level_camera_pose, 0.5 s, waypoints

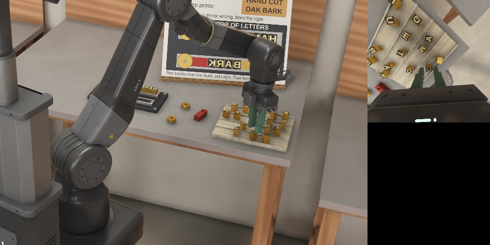R 271 899 1497, 0 100 0, 48 0 -88, 24. Camera 1800, 4 52 86, 100 -7 0
R568725624500600500548500412024

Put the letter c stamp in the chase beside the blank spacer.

R568727625500600500548500413024
